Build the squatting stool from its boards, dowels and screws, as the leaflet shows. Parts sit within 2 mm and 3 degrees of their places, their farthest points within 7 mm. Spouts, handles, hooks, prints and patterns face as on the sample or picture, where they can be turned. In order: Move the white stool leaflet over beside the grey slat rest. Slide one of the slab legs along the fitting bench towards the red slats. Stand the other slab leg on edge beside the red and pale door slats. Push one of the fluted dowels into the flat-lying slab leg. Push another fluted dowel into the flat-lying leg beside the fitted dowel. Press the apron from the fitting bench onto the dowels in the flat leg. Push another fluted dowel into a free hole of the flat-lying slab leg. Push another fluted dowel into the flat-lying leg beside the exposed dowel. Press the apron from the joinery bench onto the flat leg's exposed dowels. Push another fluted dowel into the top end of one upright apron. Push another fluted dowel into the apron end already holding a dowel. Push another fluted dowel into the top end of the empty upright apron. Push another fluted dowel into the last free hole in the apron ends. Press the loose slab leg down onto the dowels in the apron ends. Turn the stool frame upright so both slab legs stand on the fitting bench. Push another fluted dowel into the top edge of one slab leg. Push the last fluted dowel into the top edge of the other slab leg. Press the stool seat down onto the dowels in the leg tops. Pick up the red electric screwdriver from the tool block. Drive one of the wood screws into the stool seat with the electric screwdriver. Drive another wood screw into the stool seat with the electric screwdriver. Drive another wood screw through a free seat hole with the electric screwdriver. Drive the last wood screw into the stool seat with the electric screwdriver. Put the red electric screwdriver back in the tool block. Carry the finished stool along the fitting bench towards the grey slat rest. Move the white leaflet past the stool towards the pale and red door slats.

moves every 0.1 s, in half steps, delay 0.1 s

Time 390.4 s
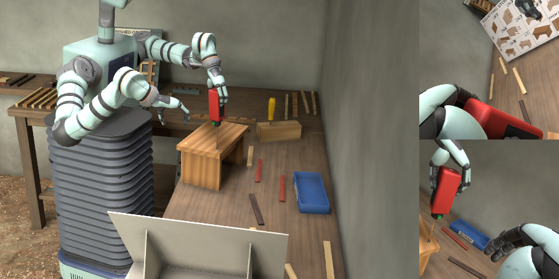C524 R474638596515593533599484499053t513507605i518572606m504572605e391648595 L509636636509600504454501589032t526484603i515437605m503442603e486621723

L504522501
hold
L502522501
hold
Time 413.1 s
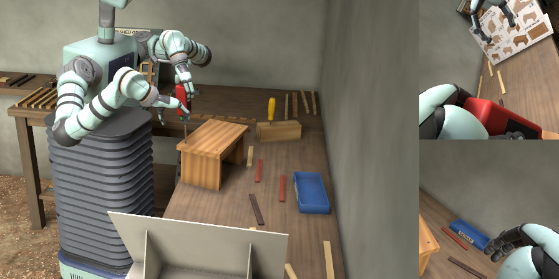C524 R474638596515593533599484500053t513507605i518572606m504572605e391648595 L481637649509600504454501589030t532483603i514438605m503444603e494622732

hold
L502520504
L500522503
hold
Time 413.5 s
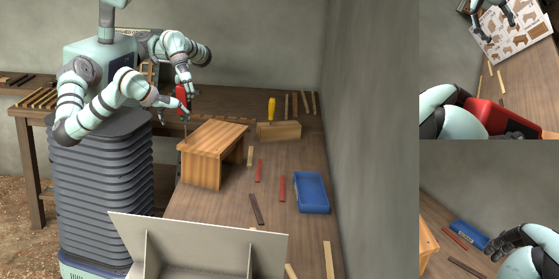C524 R474638596515593533599484499053t513507605i518572606m504572605e391648595 L481637649509600504454501589030t532483603i514438605m503444603e494622732

hold
L503522503
hold
L503522503
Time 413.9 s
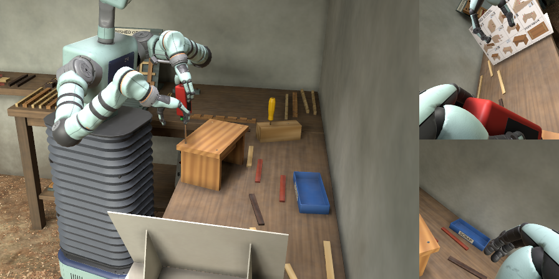C524 R474638596515593533599484499053t513507605i518572606m504572605e391648595 L481638649509600504454501589030t532483603i514438605m503444603e494622732

hold
L502522501
hold
L503522503
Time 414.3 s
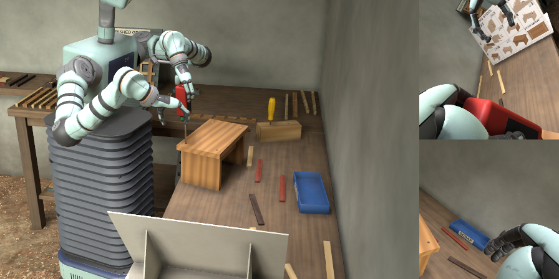C524 R474638596515593533599484499053t513507605i518572606m504572605e391648595 L481638649509600504454501589030t532483603i514438605m503444603e494622732

L503522503
hold
L502522501
L502524501
